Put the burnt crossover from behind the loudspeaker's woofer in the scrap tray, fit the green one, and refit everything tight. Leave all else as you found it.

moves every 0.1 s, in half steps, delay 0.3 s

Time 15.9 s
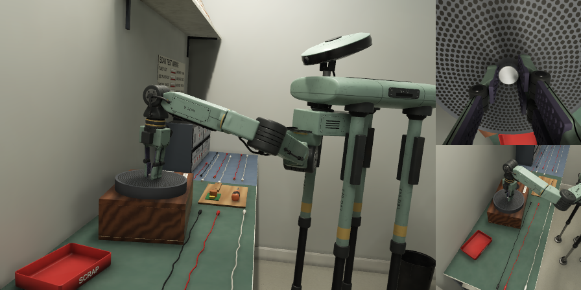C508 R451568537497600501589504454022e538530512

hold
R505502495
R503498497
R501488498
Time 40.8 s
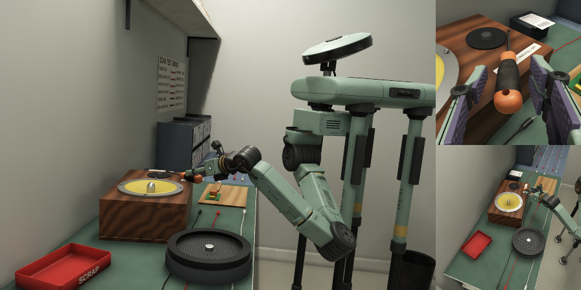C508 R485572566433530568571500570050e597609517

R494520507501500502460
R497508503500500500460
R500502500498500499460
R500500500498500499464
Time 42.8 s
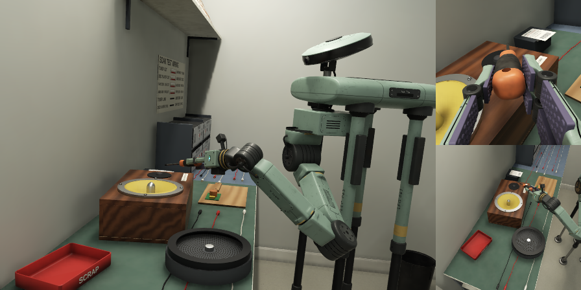C508 R483558560434533568575530559031e590591505

R461436485429538502500
R456440488430542500500
R453446491435546497500
R448454494438552492500
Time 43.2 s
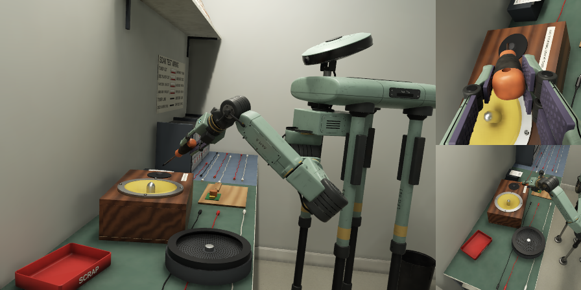C508 R476543555447564556583554517031e572558497

R445460496439556488500
R443468497444556485500
R442474501447558482500
R439484502450560478500e401420598
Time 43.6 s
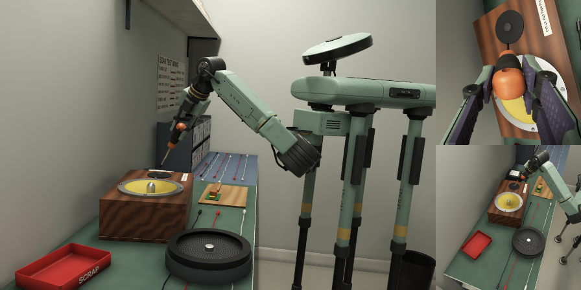C508 R468533553464585539582548470031e555537503

R443496503457558476500e425416602
R458516501468542481500e455442573
R476534496482524489500e479480532
R488534492493512494500
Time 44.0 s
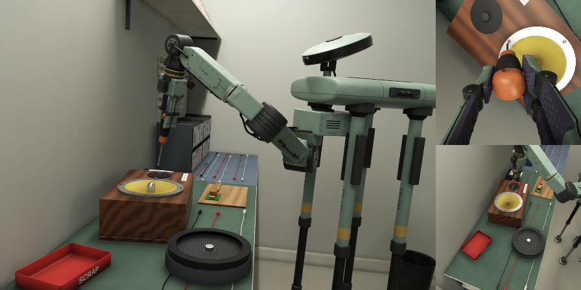C508 R455526554491599511560514421031e530513525

hold
hold
hold
R500504531
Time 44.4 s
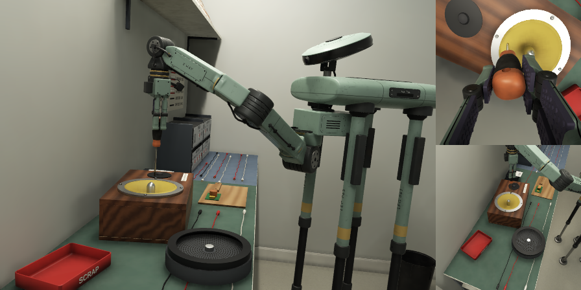C508 R450531554500600501547501412031e527511530

R499508558
R498510553498500499500
R501510521
R500512500
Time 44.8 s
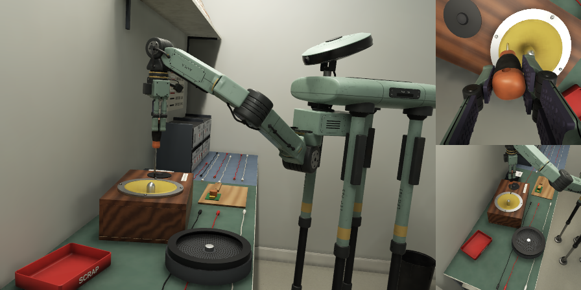C508 R450532557500600501547501411031e526511531

R501512498502492501500
R500508500500454500500
R500506500500412500500
R500506500500388500500
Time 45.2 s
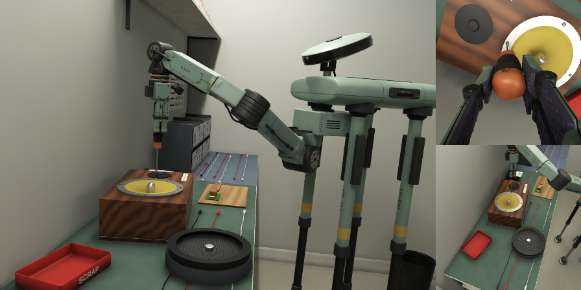C508 R450534562500600500547500412031e525512531

R500506500500382500500
R498506499500380500500
R498506499500382500500e504492501
R498504499500380500500
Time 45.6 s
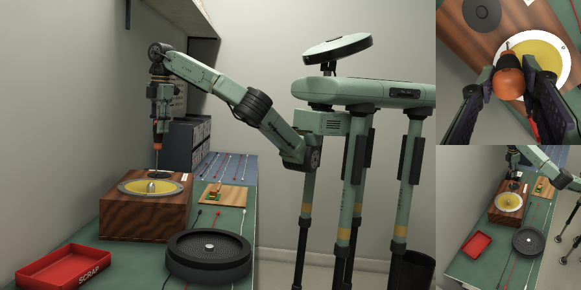C508 R450534562500600500589500454031e528508531

R498504499500380500500e499506498
R498504499500382500500
R498504499500380500500e496506499
R498504499500382500500
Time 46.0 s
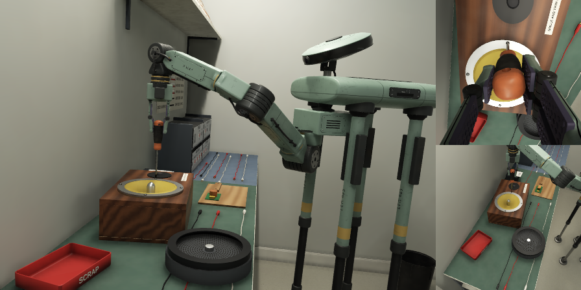C508 R450534562500600500594500534031e529506532

R499504498500382500500e499504498
R499504498500382500500e499502498
R499504498498380499500e497506497
R498504499498380499500e498502499
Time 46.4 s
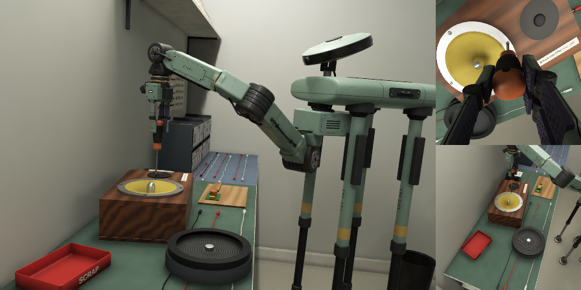C508 R450534562500600500538500592031e528506532

R499504498498380499500
R499504498500384500500e500502500
R501504498500384500500
R499504498499382498500e496506501
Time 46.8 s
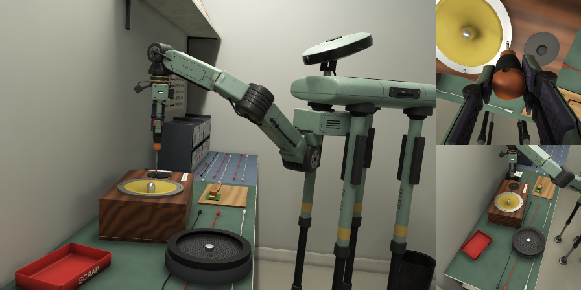C508 R450534562500600500457500590031e528506532

R499504498499382498500
R499504498501380498500e496504499
R501504498500382500500e499504498
R501504498500382500500
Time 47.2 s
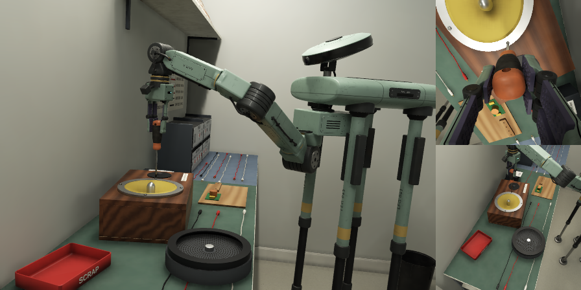C508 R450534562500600500404500530031e528506533

R501504498501390498500e507488504
R501504498501430498500
hold
R500504500500494500500
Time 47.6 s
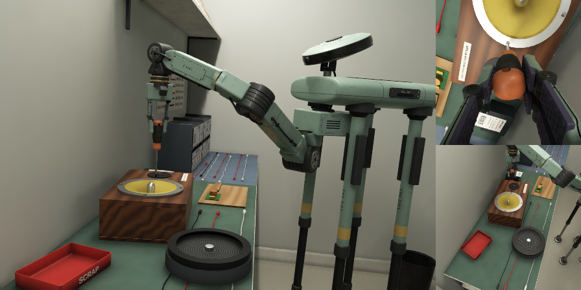C508 R450534562500600500409500458031e529506533

hold
hold
R501498498501500498500
R501490498501508498500e491506502
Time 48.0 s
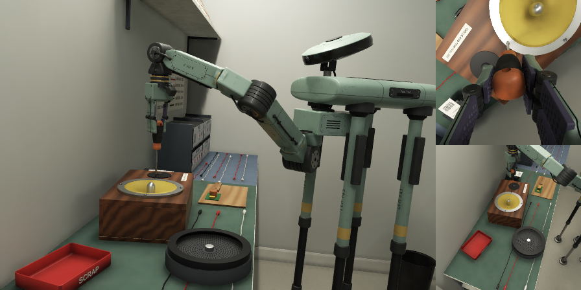C508 R450534562499600500427500432031e530504533

R500490500501548498500
R499494502500592500500
R499500502500618500500
R500500500500620500500
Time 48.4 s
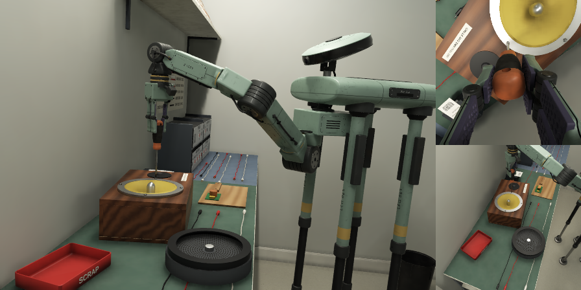C508 R450533562500600500426500433031e529504533

R500500500500620500500
R500500500500618500500
R500500500500620500500
R499500502500620500500e494512498
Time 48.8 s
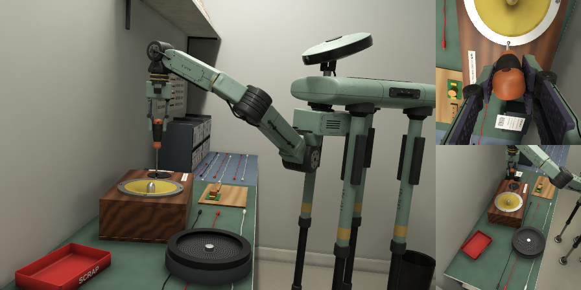C508 R450533562500600500400500501031e526509532

R501500502500620500500e498504499
R502500501500620500500e502500499
R500500500500622500500e502500499
R500500500500622500500e502500499
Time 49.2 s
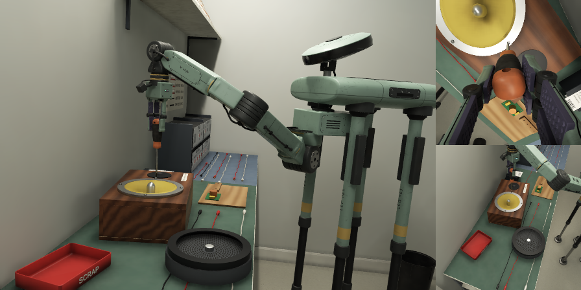C508 R450533562500600500442500581031e524513531

R500500500500624500500e501502498
R502500501500622500500e502502499
R500500500500620500500e502500499
R500500500500622500500e502500499
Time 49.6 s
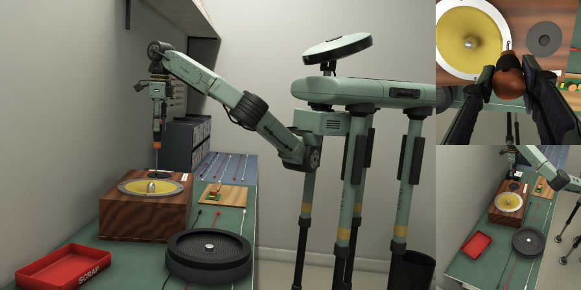C508 R450533562500600500524500597031e524513531

R501498498500620500500e501500498
R501500498500622500500e501502498
R501500498500622500500e500500500
R500500500501622498500e499502502
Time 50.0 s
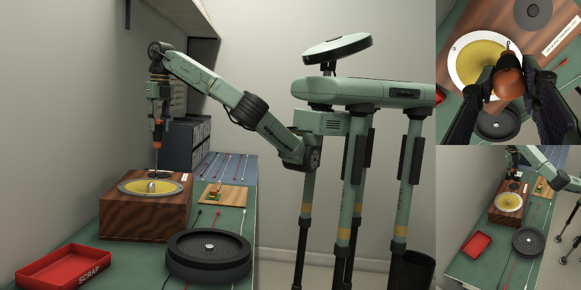C508 R450533562500600500589500546031e524513531

R500498500501620498500e499500502
R500500500500612500500e500500500
R500508500500574500500
R500512500500524500500
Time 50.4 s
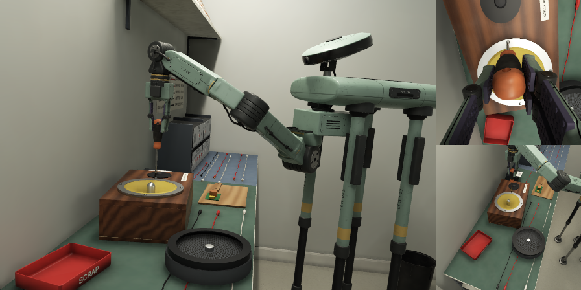C508 R450533562500600500593500463031e524513531

R500510500500458500500
R500504500500408500500
R500504500500382500500
R498504499500376500500e517472505
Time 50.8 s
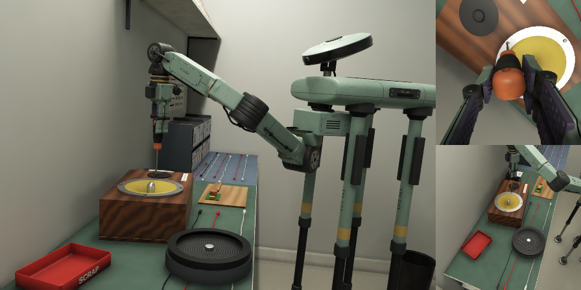C508 R450534562500600500571500429031e524513530

R500504500500378500500
R498506499500378500500
R498504499498378499500e505492503
R498504499498378499500
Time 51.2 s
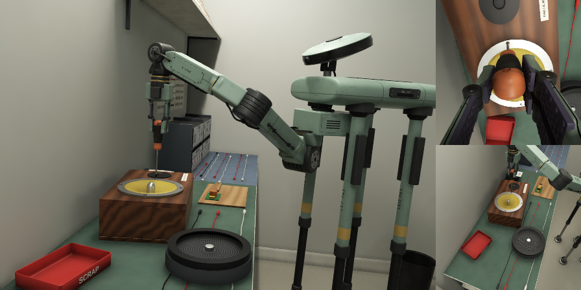C508 R450534562500600501600500502031e528508531

R498504499498376499500e498504499
R499504498500376500500
R499504498500376500500e498504499
R499504498498378499500e499500502
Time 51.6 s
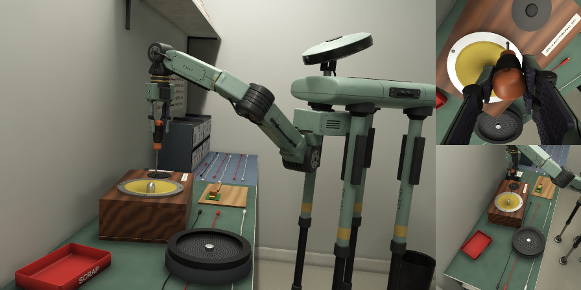C508 R450534562500600500564500577031e528506532

R498504499498376499500e496506499
R499504498498376499500e498500499
R501504498498378499500e500500500
R501504498498378499500e500500500
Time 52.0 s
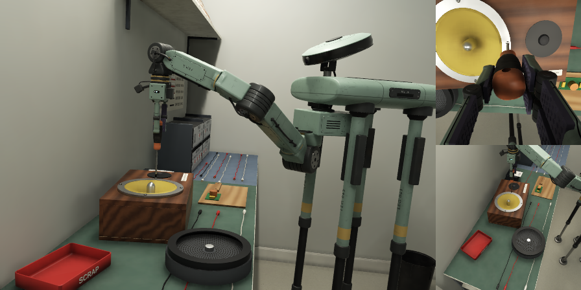C508 R450534562500600500495500600031e528507532

R501504498499378498500e500504500
R499504498501376498500e498502499
R501504498501376498500
R501504498501378498500e500502500
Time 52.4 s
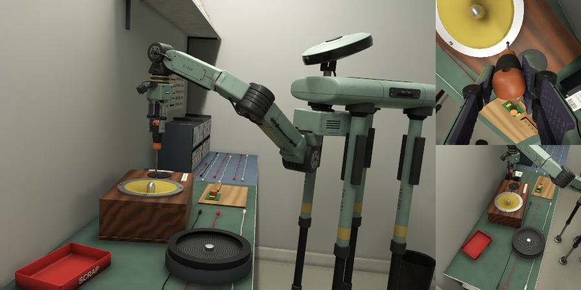C508 R450534562499600500415499553031e528507532

R501504498499376498500
R501504498501386498500
R501504498501426498500e505492503
R500506500499470498500
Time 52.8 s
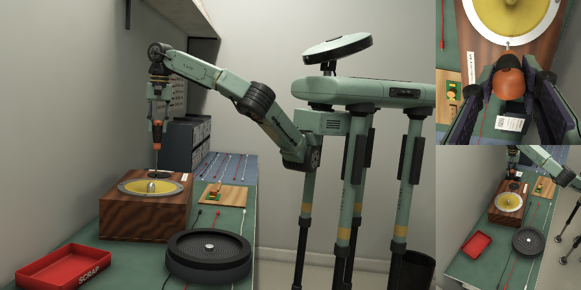C508 R450534562499600500405499470031e529506533

hold
hold
R501498498
R501490498501506498500
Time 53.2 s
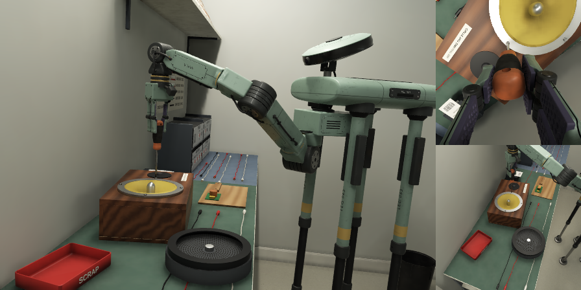C508 R450534562500600500426500432031e529504533

R502490501500546500500
R501494502500592500500
R500498500500616500500e482528489
R498500499500622500500
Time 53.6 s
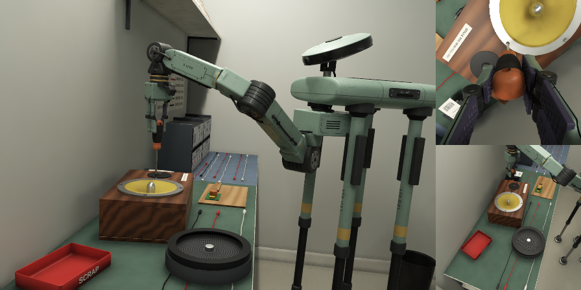C508 R450533562501600500424501435031e529505534

R500500500500622500500
R502500501500622500500
R500500500500620500500
R500500500500622500500e494510498
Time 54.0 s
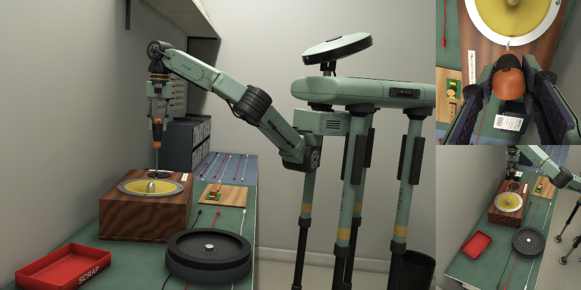C508 R450533562500600500401500510031e525510532

R499500502500622500500e500502500
R501500502500622500500e502498501
R500500500500620500500e500500500
R500500500500624500500e502502499
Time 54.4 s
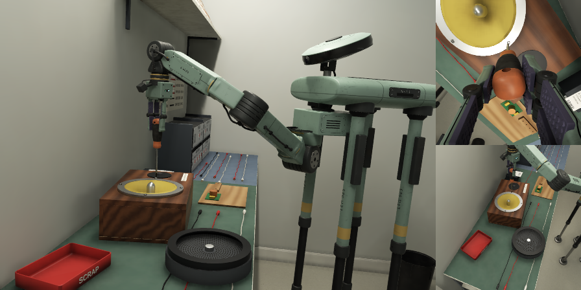C508 R450533562500600500443500582031e524512531

R500500500500620500500e501502498
R500500500500622500500e501502498
R500500500500620500500e500500500
R500500500500620500500e502500501
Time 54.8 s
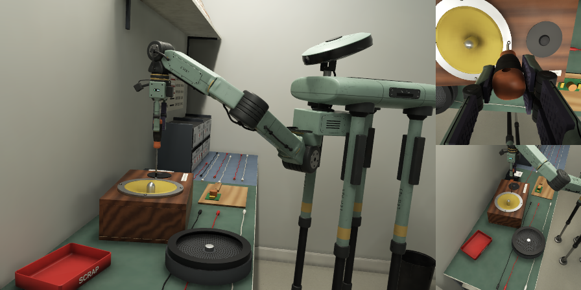C508 R450533562500600500524500597031e524513531

R502500501500622500500e500500500
R502500501500622500500e500500500
R500500500500624500500e500500500
R501500498500622500500e500500500
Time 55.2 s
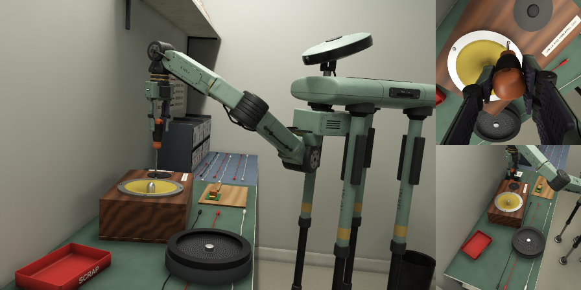C508 R450533562500600500589500546031e524513531

R501498498500622500500e500498500
R500500500500614500500e500500500
R500506500500576500500
R500512500500524500500
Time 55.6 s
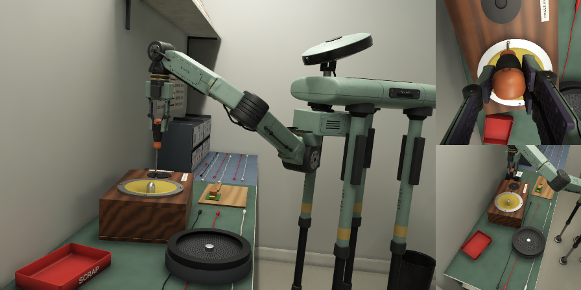C508 R450533562500600500593500463031e524513531

R500510500500458500500
R500504500500408500500
R498504499500384500500
R498504499500376500500
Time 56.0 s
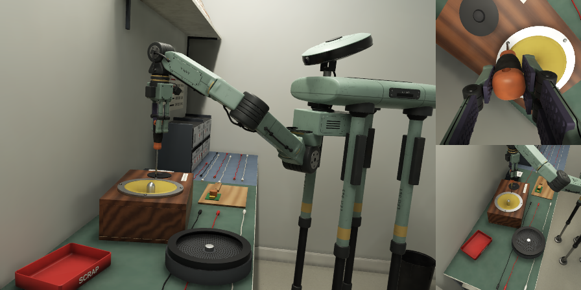C508 R450534562500600500571500430031e525513530

R498504499500376500500
R498504499500376500500
R498504499500376500500e510486503
R498504499498378499500
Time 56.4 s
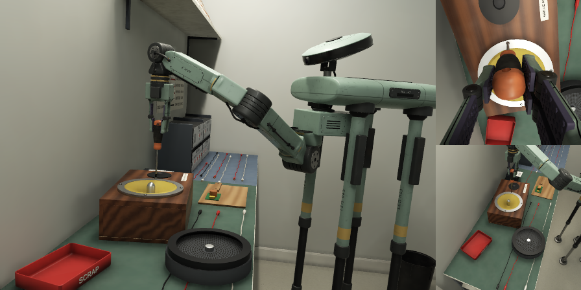C508 R450534562500600500600500491031e526510531

R498504499498378499500e501502498
R499504498498376499500
R499504498500376500500e499506498
R501504498498378499500e502500501
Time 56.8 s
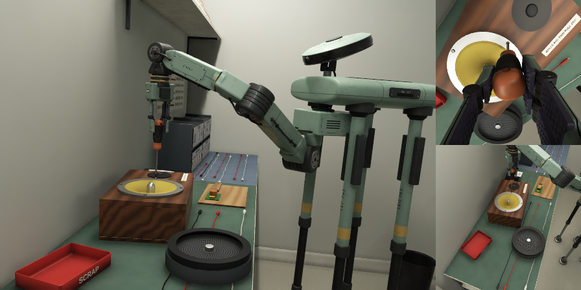C508 R450534562500600500565500576031e528506532

R501504498498378499500e497506497
R501504498498376499500
R499504498498376499500e500500500
R499504498499376498500e498502501
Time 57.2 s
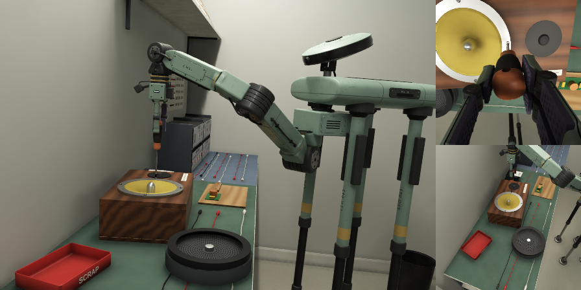C508 R450534562500600501495499600031e528506532

R499504498499376498500e496506501
R501504498499378498500e500504500
R502504499498376499500
R502504499499376498500e500502500
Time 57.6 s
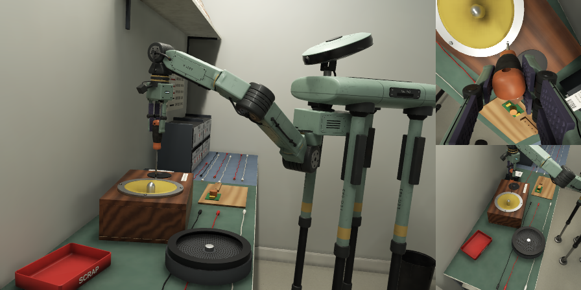C508 R450534562500600500415500553031e528506532

R501504498501374498500
R501504498501384498500
R501504498501424498500e505490503
R500504500499470498500
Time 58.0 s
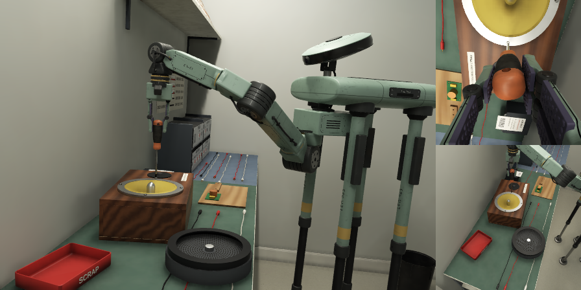C508 R450534562499600500405499470031e529506532

hold
hold
R502498499
R501490498501506498500
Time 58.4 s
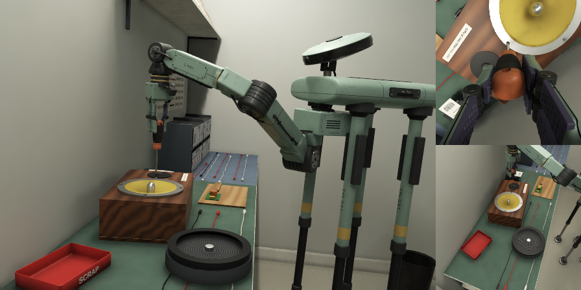C508 R450534562499600500426500432031e530504533

R500490500501546498500
R499492502500592500500e483524495
R499500502500614500500
R500500500500622500500
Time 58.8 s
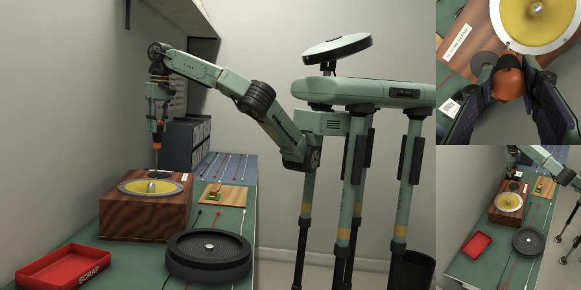C508 R450533562500600500424500436031e529505533

R500500500500622500500
R500500500500620500500
R500500500500622500500
R500500500500620500500e497508497
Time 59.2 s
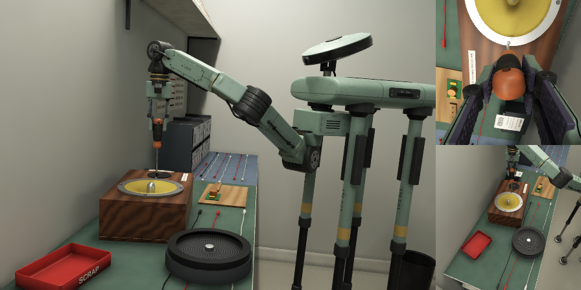C508 R450532562500600500400500510031e525510532

R502500501500622500500e501500498
R502500501500622500500e502498499
R500500500500620500500e502500501
R500500500500622500500e500500500
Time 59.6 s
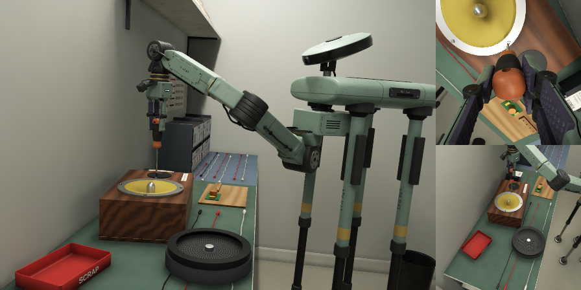C508 R450532562500600500434500575031e524512531

R500500500500620500500e500502500
R500500500500620500500e501500498
R500500500500622500500e502500499
R500500500500622500500e500500500
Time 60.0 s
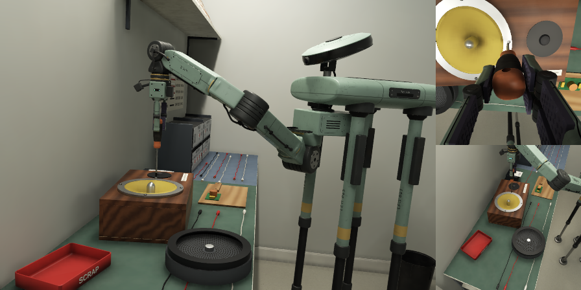C508 R450532562500600500524500597031e524512531

R500500500500622500500e500502500
R500500500500622500500e500500500
R500500500501620498500e500500500
R500500500501620498500e500500500
